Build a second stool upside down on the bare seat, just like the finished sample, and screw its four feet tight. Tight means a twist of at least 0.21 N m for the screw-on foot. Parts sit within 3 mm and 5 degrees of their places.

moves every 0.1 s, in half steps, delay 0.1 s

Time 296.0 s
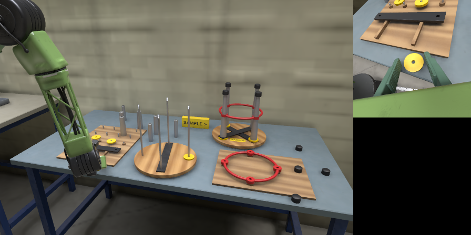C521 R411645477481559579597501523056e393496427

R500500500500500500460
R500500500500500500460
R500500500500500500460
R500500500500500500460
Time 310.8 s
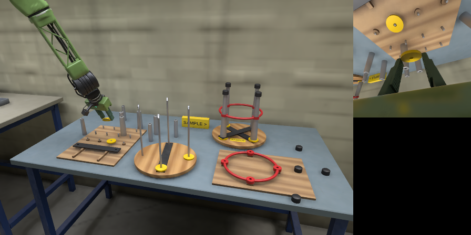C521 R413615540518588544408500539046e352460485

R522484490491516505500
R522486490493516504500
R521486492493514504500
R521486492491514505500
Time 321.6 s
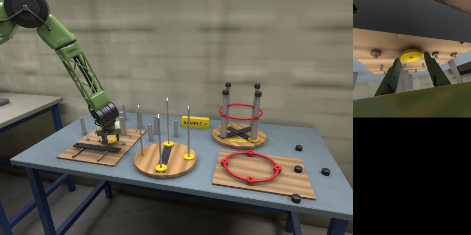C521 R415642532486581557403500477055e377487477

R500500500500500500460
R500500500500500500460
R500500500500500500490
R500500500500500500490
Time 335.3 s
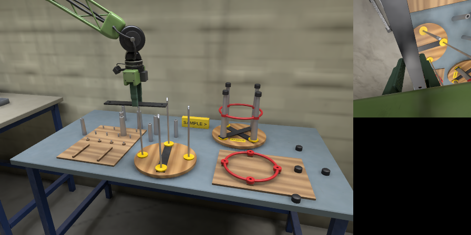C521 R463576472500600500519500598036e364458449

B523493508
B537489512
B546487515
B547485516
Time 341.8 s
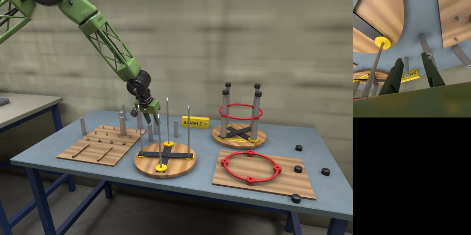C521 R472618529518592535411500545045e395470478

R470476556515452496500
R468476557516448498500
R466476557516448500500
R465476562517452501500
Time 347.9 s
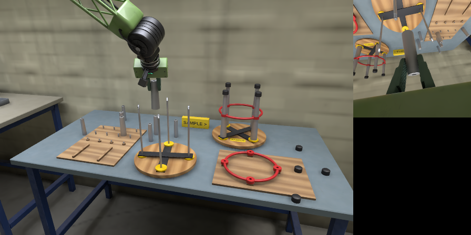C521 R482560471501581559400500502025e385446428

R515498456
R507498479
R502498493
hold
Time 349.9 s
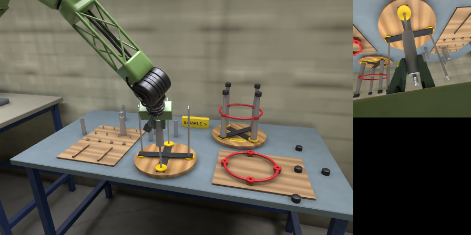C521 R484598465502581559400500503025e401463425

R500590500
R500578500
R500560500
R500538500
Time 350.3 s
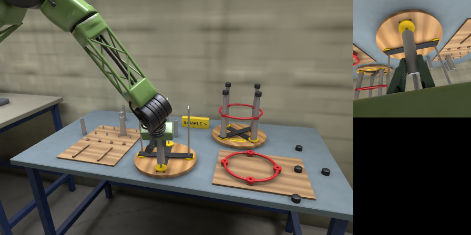C521 R484618465502581559400500503025e411476426

R500524500
R498510501
R500504500
R500500500
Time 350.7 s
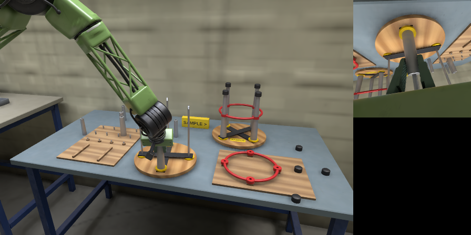C521 R484621465502581559400500503025e412478426

hold
R500500500500500500514
R500500500500500500508
hold
hold
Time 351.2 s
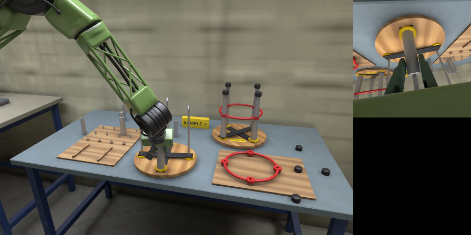C521 R484621465502581559400500503034e412478426

R500496500
R500478500
R500454500
R500422500
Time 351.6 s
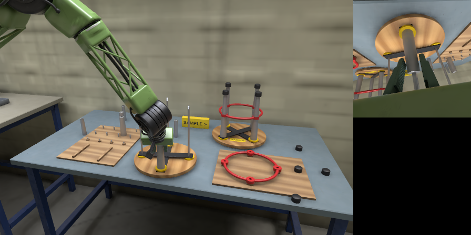C521 R484618465502581559400500503034e410475426

R500396500500500500511
R498382501
R497382505
R489390522
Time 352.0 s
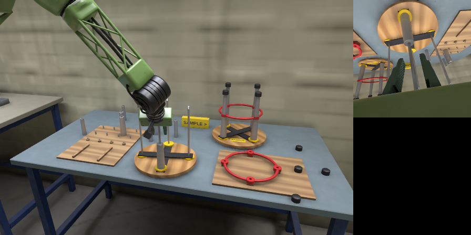C521 R484595465502581559400500503045e399460425

R478402541
R465428566
R453456586
R447484600
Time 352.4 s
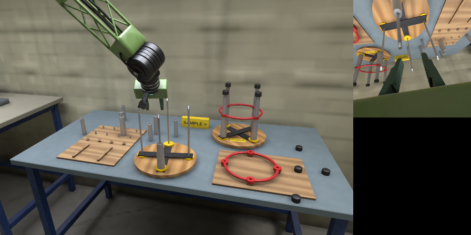C521 R477576476502581558400500503045e387449433

R444504603500498500500
R444520603500494500500
R444528603500490500500
R441534602500484500500
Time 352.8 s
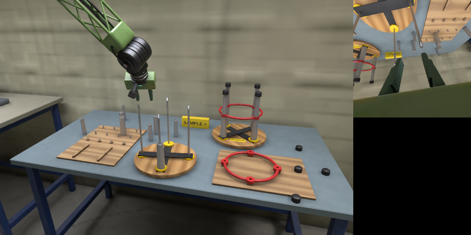C521 R466577496501581558400500501045e383446443

R441538600500480500500
R443542599500478500500
R445544599500478500500
R444546597502478501500
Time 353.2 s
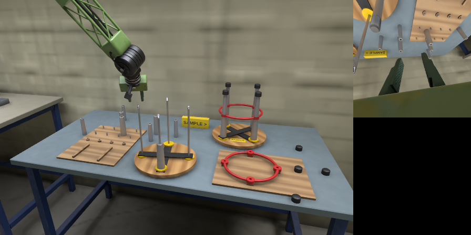C521 R453585519493581558401500487045e382449458

R444546595502480501500
R444546595500480500500
R442548597500478500500
R444548595500478500500
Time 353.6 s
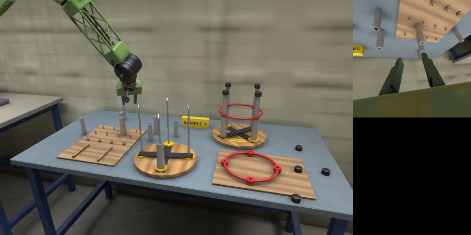C521 R440595540483581556404500471045e383456474

R445546594500480500500
R445542594500482500500
R448538589500484500500
R459526570502490499500
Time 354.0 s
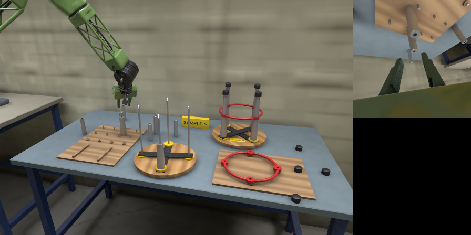C521 R427606561475581552410500456045e382464491

R472516547
R488506522
R496502507500500500500
hold
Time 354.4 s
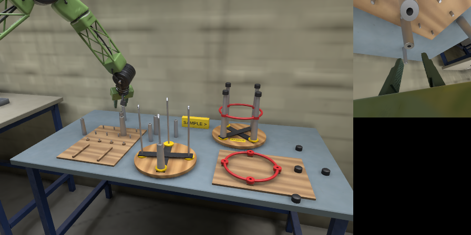C521 R421610573472581552412500452045e380467500

hold
R501518498
R503536497
R502554499501500502500
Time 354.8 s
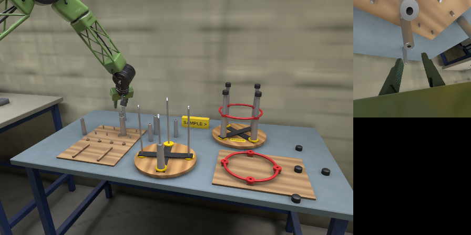C521 R421613572472581552412500452045e382470500

R500560500
R500552500
R500538500
R500524500
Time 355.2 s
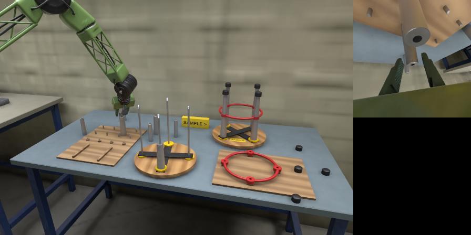C521 R421624572472581552412500452045e386478503

R500518500
hold
R500502500
R500500500500500500460
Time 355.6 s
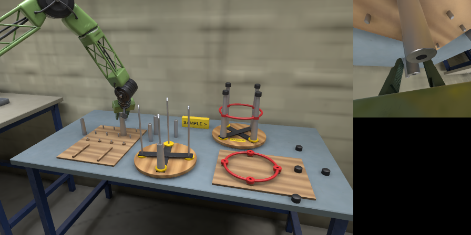C521 R421627572472581552412500452045e387479504

R500500500500500500460
R500500500500500500460
R500500500500500500466
hold
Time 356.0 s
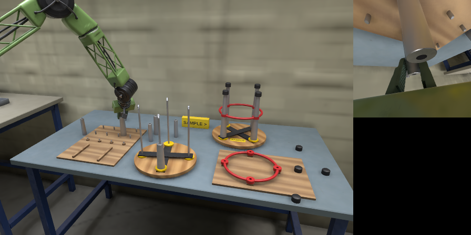C521 R421627572472581552412500452026e387479504

hold
hold
hold
R500482500
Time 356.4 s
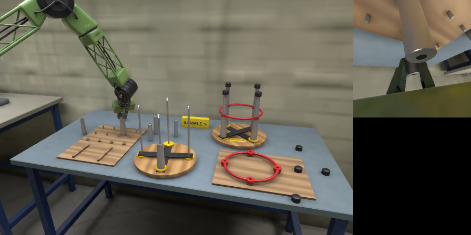C521 R421627572472581552412500452025e387479504

R502460499
R503430495
R505410488500502500500
R513400471500508500500
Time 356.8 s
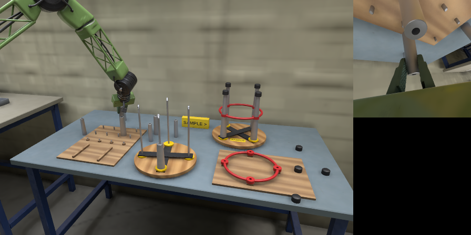C521 R422616572472581552412500453025e384473501

R523402456500512500500
R531410441500514500500
R536416430500516500500
R539424423500518500500
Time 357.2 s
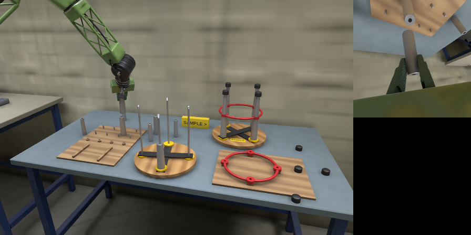C521 R428593559478581555407500463025e376455485

R540430420500518500500
R543434417500518500500
R544438413501518502500
R545442410500518500500
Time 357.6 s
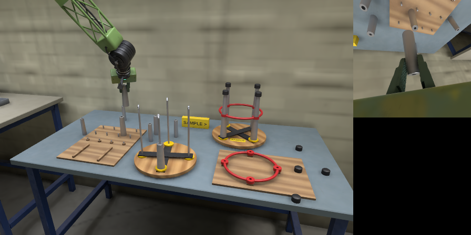C521 R438578540486581557403500477025e373445470

R545446408500518500500
R545448408500518500500
R546454406500518500500
R548456405500518500500
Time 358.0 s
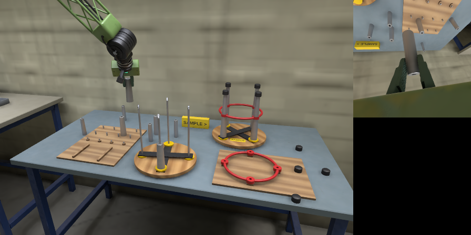C521 R448567520494581559400500491025e371438455

R548460404498518501500
R545466408498514501500
R541474416500510500500
R530490437
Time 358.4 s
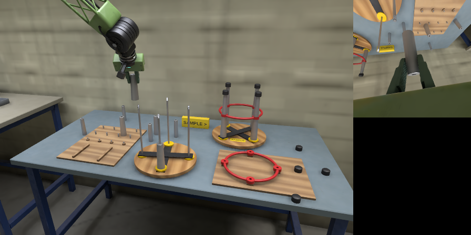C521 R457559501500581559400500501025e370436446

R518504462500502500500
R510506483
hold
hold
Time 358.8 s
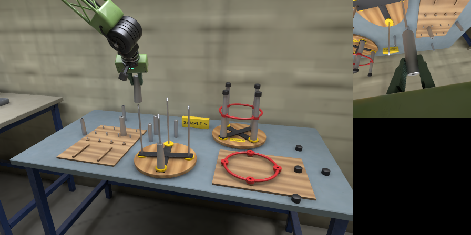C521 R461560494501581559400499502025e372436440

hold
R499506498499502498500
R498512499499502496500
R498516501
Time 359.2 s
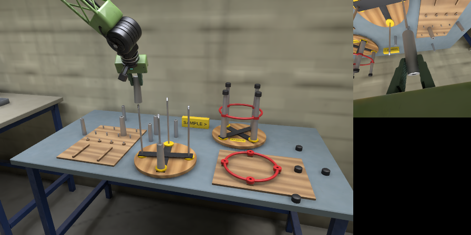C521 R461561494503581558400501503025e372436440

R498516501
R500518500
R500520500
R500532500
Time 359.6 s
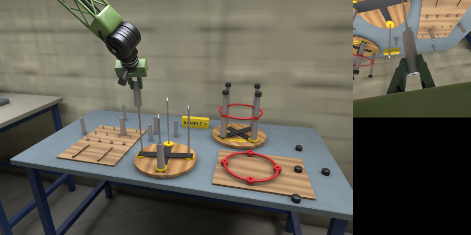C521 R461565494503581558400501503025e373437441

R500546500
R500566500
R500584500
R500592500
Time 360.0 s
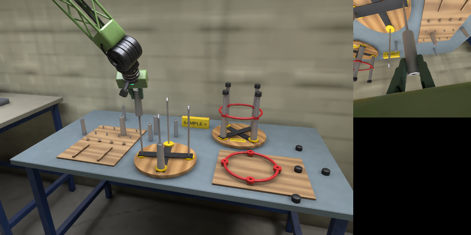C521 R461577494503581558400501503025e378442442

R500592500
R499592498
R499592498
R500592500
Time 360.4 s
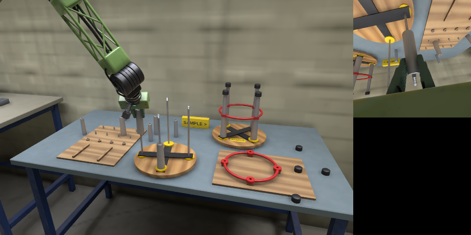C521 R461601494503581559400501503025e393456444

R500588500
R500576500
R499560498
R500540500
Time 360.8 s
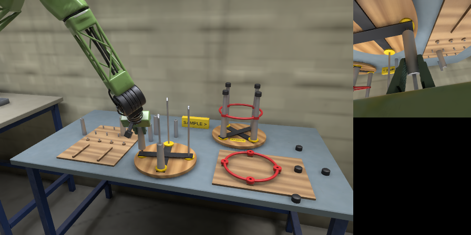C521 R461618494503581558400501503025e402467446

R500524500
R500510500
hold
hold
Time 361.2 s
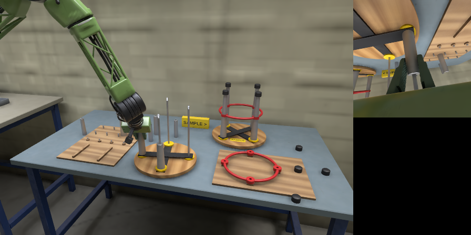C521 R461621494503581558400501503025e404469446

R498500501500500500515
R498500501500500500508
R500500500
hold
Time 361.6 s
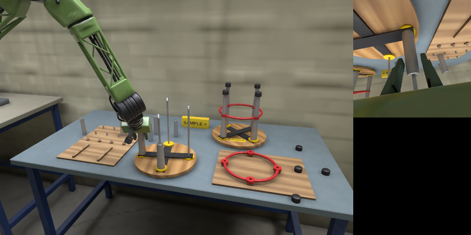C521 R461621494503581558400501503037e403469447

R500496500
R500480500
R500458500
R500428500
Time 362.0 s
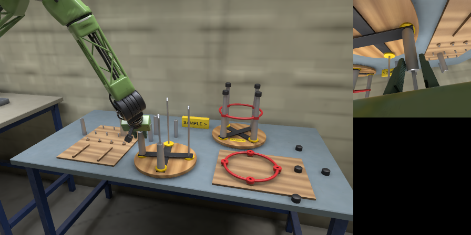C521 R461618494503581558400501503033e403468446

R500404500500500500511
R500392500
R499390502
R493396510500494500500
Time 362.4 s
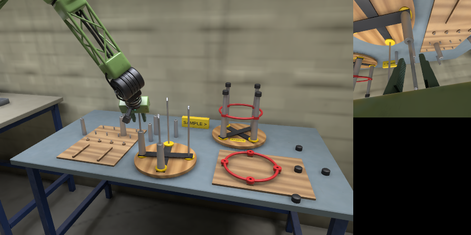C521 R461597494503581558400501504033e392455444

R486410523500486500500
R474440547500478500500
R461470567501474502500
R453500584501470502500
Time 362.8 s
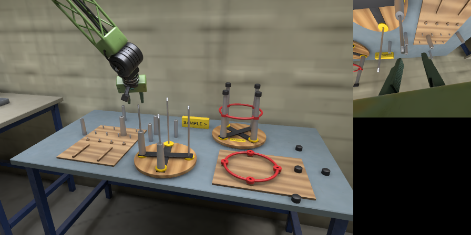C521 R456580501496581558400502491044e381445446

R449520591500466500500
R445534594500466500500
R445540592501466502500
R448544589501468502500
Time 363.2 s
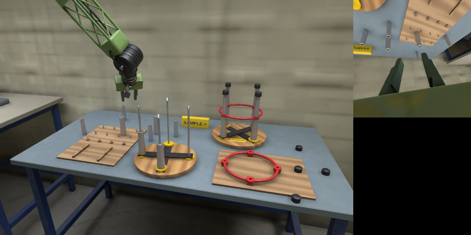C521 R444585521481581555406501466044e381448459

R450550587501468502500
R449552585500466500500
R450558581500466500500
R455560577500472500500
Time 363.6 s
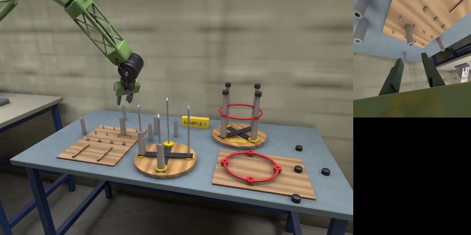C521 R433596541467581548418500443044e384457475

R461560567500478500500
R472550547501486502500
R487538527502494501500
R496522509502498499500
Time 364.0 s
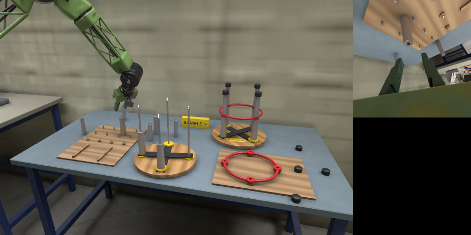C521 R425608553460581543427500432044e386467489

hold
hold
hold
R500518500
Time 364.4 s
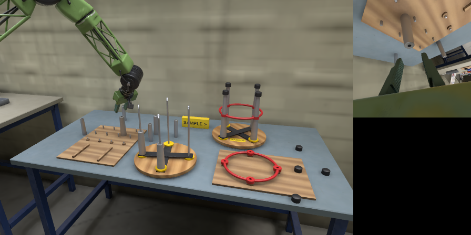C521 R425610554460581543427500431044e387469490

R499538498
R500556500
R500558500
R502552499
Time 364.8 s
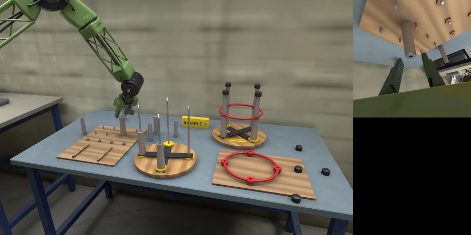C521 R425619554460581543427500431044e390473492

R502538499
R500524500
R498516501
R500508500
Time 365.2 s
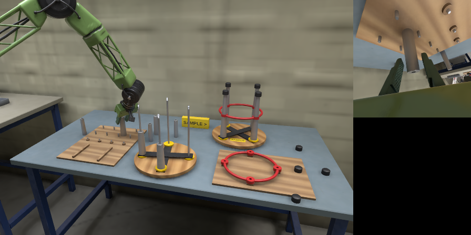C521 R425627554460581543427500431044e394480494

hold
R500500500498500501460
R500500500498500501460
R500500500500500500460
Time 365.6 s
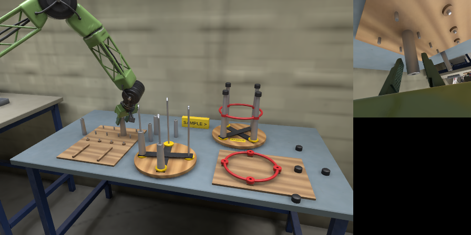C521 R425627554460581542427500431037e394480495

R500500500500500500463
R500500500
hold
hold
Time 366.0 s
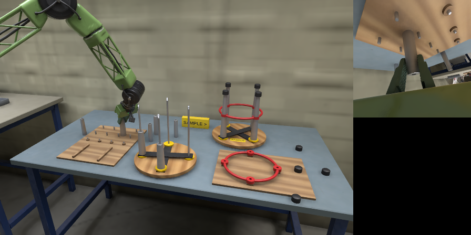C521 R425627554460581542427500431026e394480495

hold
R500482500
R502462499
R507440494
R516428489500498500500
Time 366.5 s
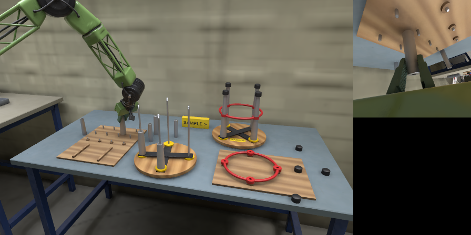C521 R425622554460581542427500431025e391475492

R533416478502492499500
R551412467501486502500
R561414460501482502500
R563418459500480500500
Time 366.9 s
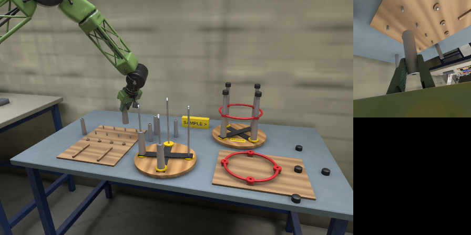C521 R432605549458581540431500427025e390469487

R567420456500480500500
R569422456500480500500
R571424455500478500500
R572426455501478502500
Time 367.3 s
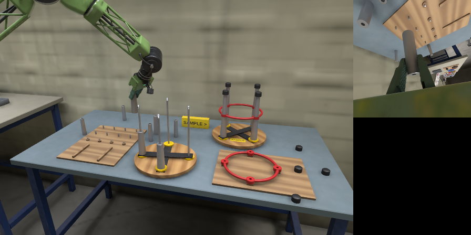C521 R447587539452581533443500418025e392468479

R574430452501480502500
R576434452500480500500
R580438451500478500500
R583446448501478502500
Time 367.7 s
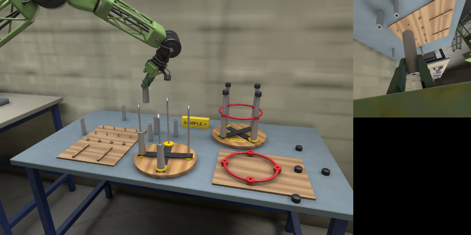C521 R464571529447581525457500410025e399473474

R582458450501484502500
R574468454502488499500
R557482465502492499500
R539496477
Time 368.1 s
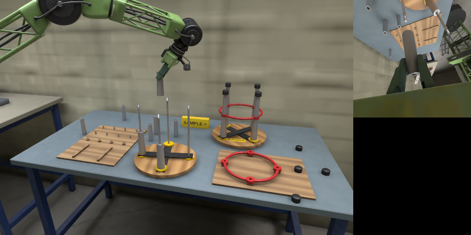C521 R482560518445581518470500405025e409487470

R520500490
R506500498
hold
hold
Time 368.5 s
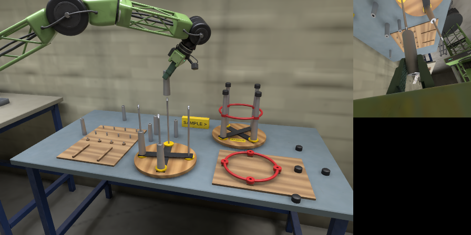C521 R487559515444581517471500404025e413493469

R501508502
R502514501499500498500
R502516501
R500516500
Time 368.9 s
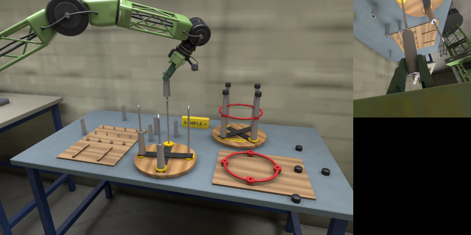C521 R487562515445582517471500404025e414494469

R500518500
R500522500
R500532500
R500546500
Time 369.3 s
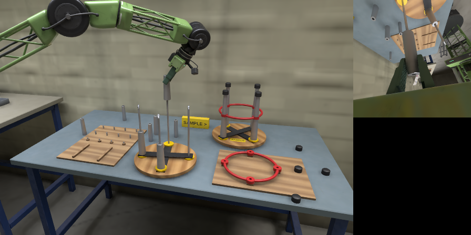C521 R487567515445582517471500404025e414495469

R500566500
R500582500
R500592500
R500592500
